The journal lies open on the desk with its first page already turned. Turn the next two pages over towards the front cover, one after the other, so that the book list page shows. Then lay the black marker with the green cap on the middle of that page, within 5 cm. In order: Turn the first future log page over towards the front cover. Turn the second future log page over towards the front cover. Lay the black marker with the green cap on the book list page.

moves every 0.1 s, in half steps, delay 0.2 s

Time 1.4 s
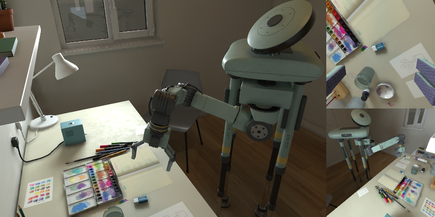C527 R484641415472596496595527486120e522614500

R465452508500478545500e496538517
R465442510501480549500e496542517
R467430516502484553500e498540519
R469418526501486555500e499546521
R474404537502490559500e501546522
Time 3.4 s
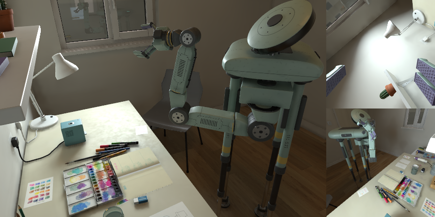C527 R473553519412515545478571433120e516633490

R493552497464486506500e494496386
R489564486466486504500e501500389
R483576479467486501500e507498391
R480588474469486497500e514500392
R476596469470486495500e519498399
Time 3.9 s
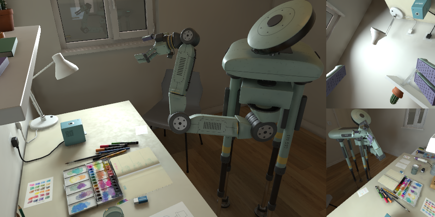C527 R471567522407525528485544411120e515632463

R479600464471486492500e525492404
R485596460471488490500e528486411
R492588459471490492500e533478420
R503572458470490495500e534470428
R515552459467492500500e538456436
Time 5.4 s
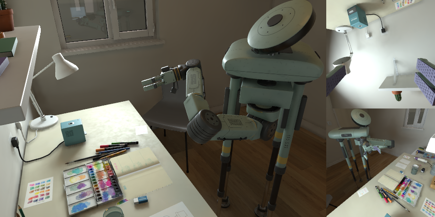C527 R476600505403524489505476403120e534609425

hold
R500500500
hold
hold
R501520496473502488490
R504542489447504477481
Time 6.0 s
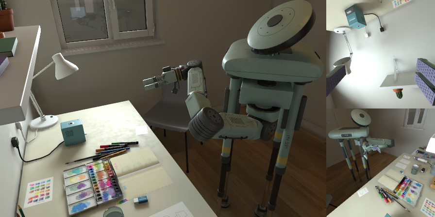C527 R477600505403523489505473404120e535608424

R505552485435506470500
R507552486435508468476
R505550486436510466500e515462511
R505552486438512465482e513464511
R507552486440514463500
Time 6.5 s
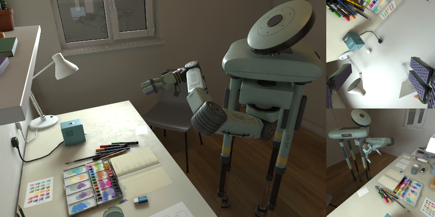C527 R478611502409536479490432427096e539600426

R507552486439516461485
R507550486441518458500
R505550486443520458490e495494515
R505550486447522457500e491502514
R505552486449522457500
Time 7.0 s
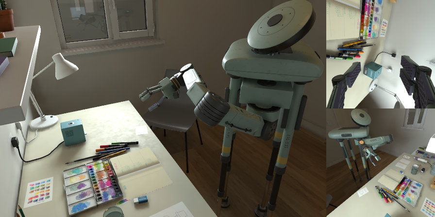C527 R479624498420551467456414475071e540594429

R507552486448524455500
R507552486450528452500
R507550486454530451500
R507550486458530450500
R505550488459530450500e489502515
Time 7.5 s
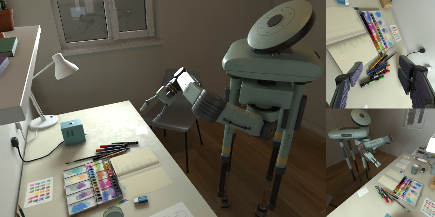C527 R481637495435563457425439525069e538594433

R505548488462530451500
R504528491477520471500
R503510497493508487500
hold
hold
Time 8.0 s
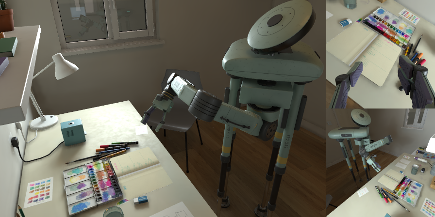C527 R482648492448570451419479555069e536595435

R500502500
R500508500e500506502
R500522500e500522502
R500540500e500538500
R500552498e498548500
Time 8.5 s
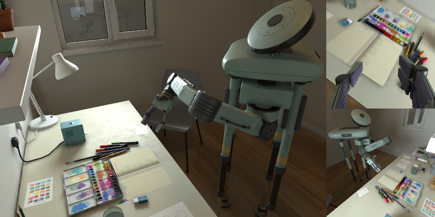C527 R482649492449571451419479555069e536597435

R500554498e498548500
R500550500e498546500
R500544500e499544502
R500540500e500542502
R500540500e500542502
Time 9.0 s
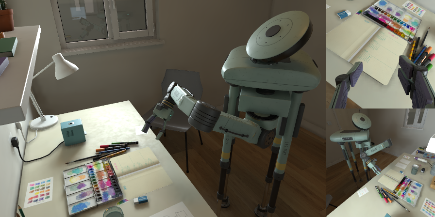C527 R482662492449571451419479555069e535609435

R500540500e500542502
R500532500e502538501
R500520500e502526501
hold
hold
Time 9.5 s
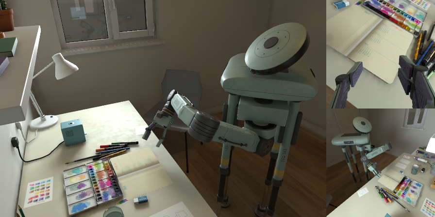C527 R482671492449571451419479555069e536619435

hold
hold
R500514500
R502530500
R501538498498500500500
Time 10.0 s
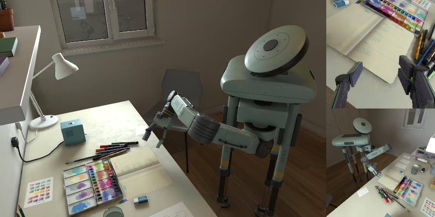C527 R482672492449571451419479555069e535619435

R503538497
R502532500
R500530500
R500522500
R500514500
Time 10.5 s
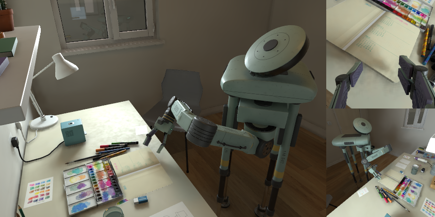C527 R482680492449570450419480555069e533623435

R500508500
hold
hold
R500500500
R500498500
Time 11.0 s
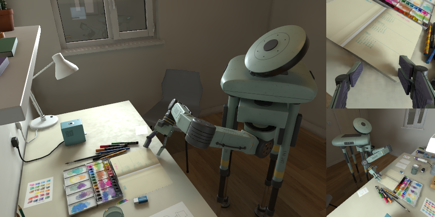C527 R482683492448570450419479555069e532624435

R501498498
R503502493
R504502491
R504502489500500500500
R507500486
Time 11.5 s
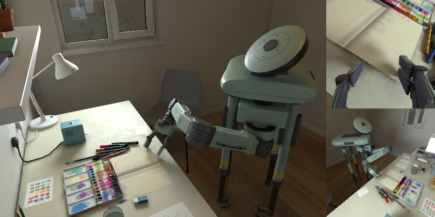C527 R483682491448570451419479555069e533624434

R508500482e515490486
R510500479e517490484
R510500479
R507500488
hold
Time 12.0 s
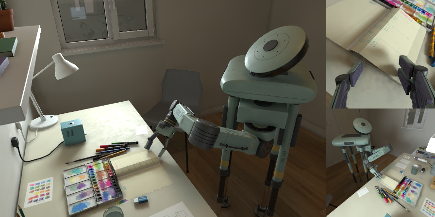C527 R485682486448570451419479555069e536623430

hold
hold
hold
hold
hold
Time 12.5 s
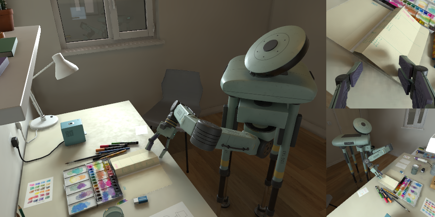C527 R485682486448570451419479555069e537623429

R497500497500512500500
R495500495500522500500
R494502493500526500500e515522459
R495502495500526500500e510538456
R499502496500530500500
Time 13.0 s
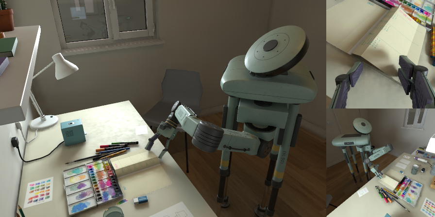C527 R485682485444570456425479563069e539624424

R506500501500532500500
R513498501500536500500
R513498501500536500500
R510498500500536500500
R510498500500538498500
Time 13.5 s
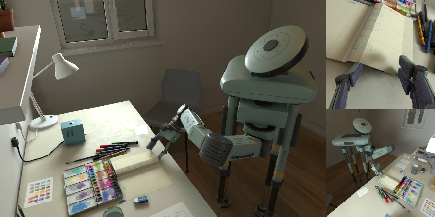C527 R486682485434570474446479581069e547630412

R512496497500538500500
R512496497500536500500
R512494497500536500500
R509492496500534500500
R509486486500522500500
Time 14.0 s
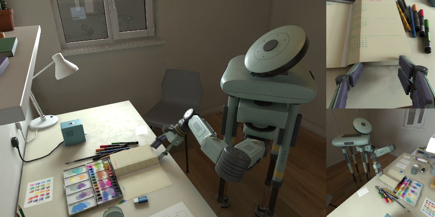C527 R489681485429570496475480595069e559637399

R511480477
R512480471
R513486468
R515492468
R514496472500498500500
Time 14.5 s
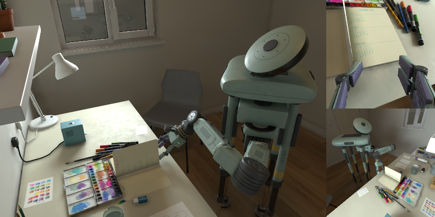C527 R492677479429570505487480597069e571640392

R503498493500486500500
R489498515502470500500
R481498531500462500500
R481498531500460500500e405454569
R480498529500460500500e405478569
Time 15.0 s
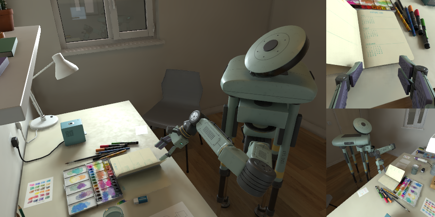C527 R492676478429570497474479594069e565635397

R480502527500462500500e414484572
R480506527498462500500
R482508527498462500500
R482510527500462500500
R481510525500462500500
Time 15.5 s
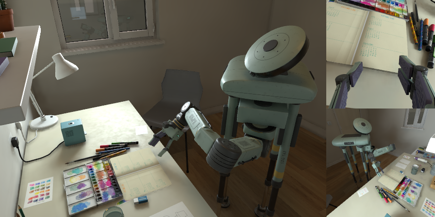C527 R487677485434570472443479580069e544628416

R481512523500462500500
R483514523500464500500e461486571
R491510514500476500500e480482548
hold
hold
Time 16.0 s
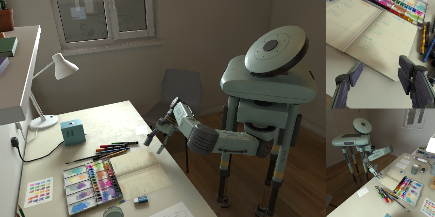C527 R482680491447570452420479557069e533625434

R500500498
hold
R501508496500502500500
R503516493500504500500
R504516491
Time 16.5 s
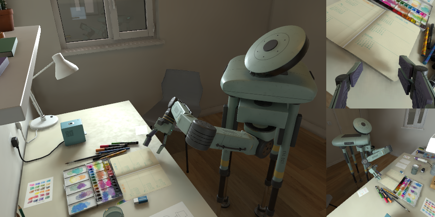C527 R482680491448570451420479556069e533625433

R504510491
R502504491
R504502491
R505500486
R508500482
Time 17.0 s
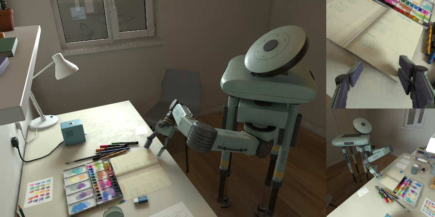C527 R483682489447570452421479557069e534626431

R510500479
R510500479
R505500486
hold
hold
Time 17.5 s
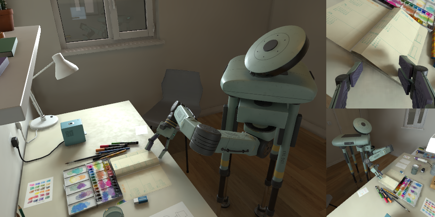C527 R485682484447570452421479557069e537626426

hold
hold
hold
R498500499500510500500
R495500495500520500500
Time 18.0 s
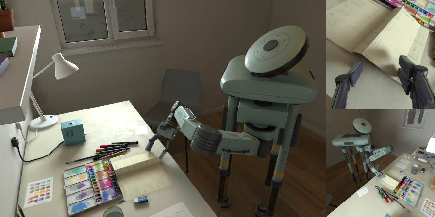C527 R485682484447570452421479557069e537626426

R494500493500526500500
R495502495500526500500
R501500498500530500500
R508500500500534500500e530522454
R511500502500536500500e528542446
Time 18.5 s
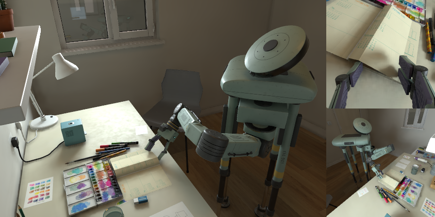C527 R485682483437570467437479575069e542628418

R510500500500536500500e533544447
R510498500500538500500
R512496497500538500500
R512496497500536500500
R510496498500536500500
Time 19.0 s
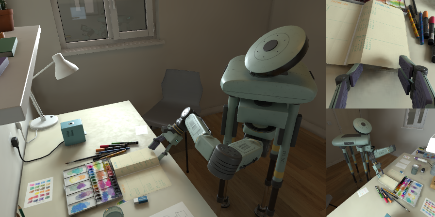C527 R487682484430570487462479590069e552637404

R510496498500536500500
R511492495500534500500
R511486487500522500500
R509480477
R510480471
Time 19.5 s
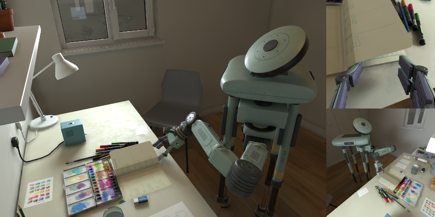C527 R490680482429570507489479597069e566644394

R513484466
R515492468
R510494473500502498493
R482488504497504488500
R452480540495504479488
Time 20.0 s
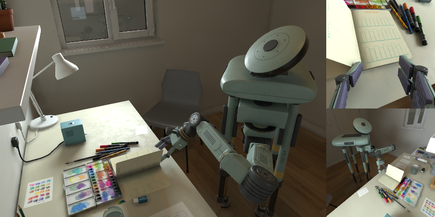C527 R493676474429570507490479597068e575646389

R437478562492504475500
R437478562492506473493
R433480563492506473500e404454582
R435484563492506475490e411468585
R433486563493506477500e404502588
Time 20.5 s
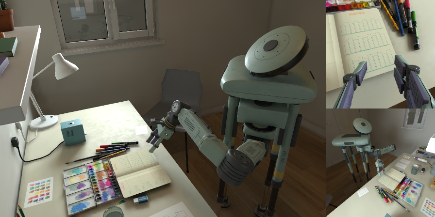C527 R478671488447584506491488599049e552634405

R431490565492506475491e406512596
R431496565492506475500e418504604
R435498565492506475500e431496609
R435502563492506475500e439494617
R438504558493506477500
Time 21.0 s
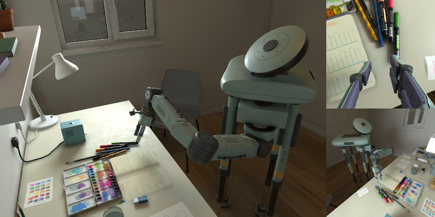C527 R461669504468595502495496600037e530634431

R460502538
R483502514499500496500
hold
R500500498
R500502500
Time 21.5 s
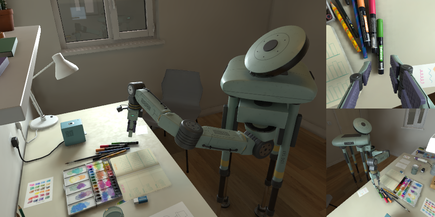C527 R453669513480598499497500600037e523634448

R504520501499498496500
R510540500500498490500
R511550502501498487500
R508550500502498489500
R504544501
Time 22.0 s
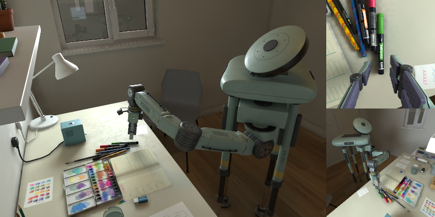C527 R454676513485599499496500600037e522638448

R502536500e498514492
R502526500e501502494
R500518500e498506499
Re500504498
hold
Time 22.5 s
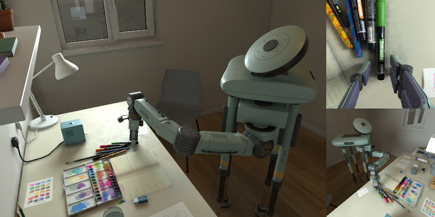C527 R455685513487599499495500600037e521641446

hold
R500500500500500500476
hold
hold
hold
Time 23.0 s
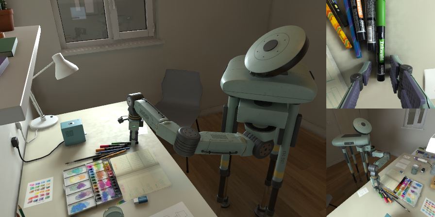C527 R455685513487599500495500600030e521641446

hold
hold
hold
R500500500500500500495
R500498500
R500488500
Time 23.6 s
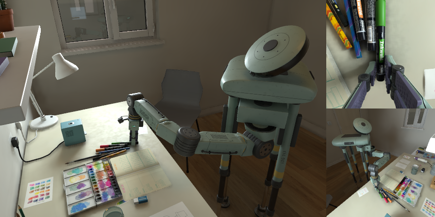C527 R455685513487599500495500600016e521641446

R500476500
R500456500
R500446500
R500458502
hold
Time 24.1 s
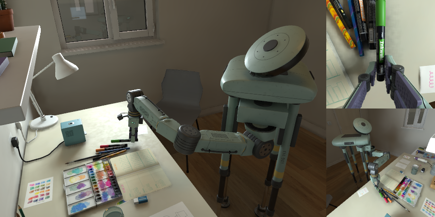C527 R455677513487599500495500600016e521638448

hold
hold
R518496461
R534492424e529492423
R542490400e541492404
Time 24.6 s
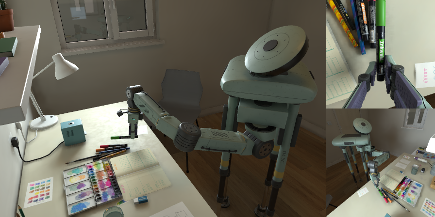C527 R456675511487599499495500600016e522637446

R542494406e545496411
R543500404e546504415
R542508406e547508421
R541522410e550518423
R534536424e543522437
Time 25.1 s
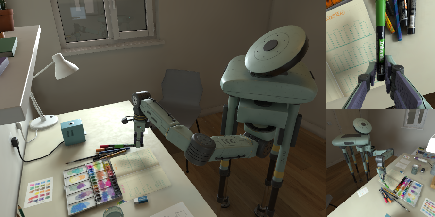C527 R466674486486599500495500600016e534637422

R522536454
R508526482
R502516500
R500510500
hold
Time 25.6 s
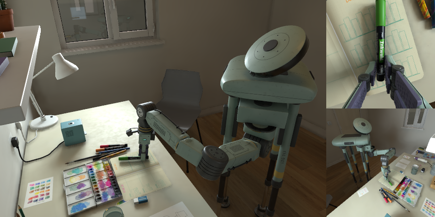C527 R471681476487599500495500600016e540642413

hold
hold
R500500500500500500521
hold
hold
hold
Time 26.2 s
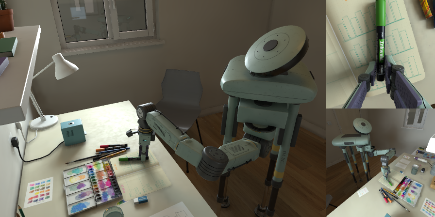C527 R471681476487599500495500600019e540642413

hold
hold
R500490500500500500518
R500472500
R502448501500500500540
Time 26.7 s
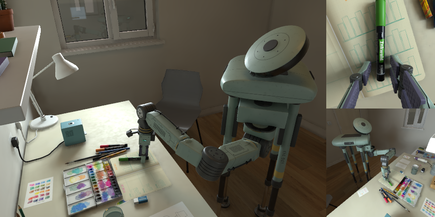C527 R471681476487599499495500600037e540642413

R509426504e502458516
R521416510500500498540e508452515
R534418515500500500540e511452512
R548430522500500500534
R560440527
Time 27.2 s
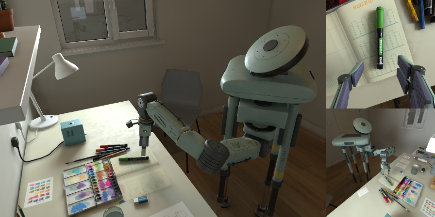C527 R474665477487599499495500600073e542632416

R553458525
R527480512
hold
hold
hold
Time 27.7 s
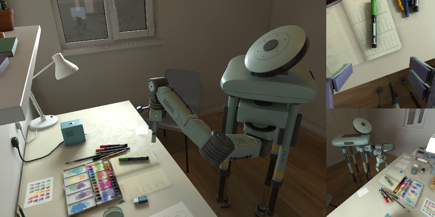C527 R485654482487599499495500600102e544627416

hold
hold
hold
hold
hold
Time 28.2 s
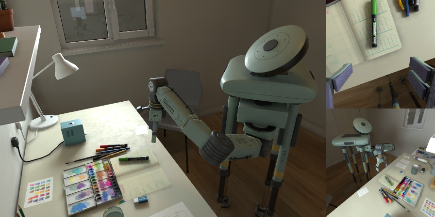C527 R485654482487599500495500600102e544628416

hold
hold
hold
hold
hold
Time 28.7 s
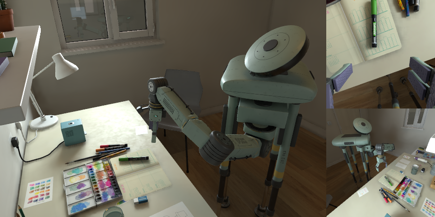C527 R485654482487599500495500600102e544628416

done
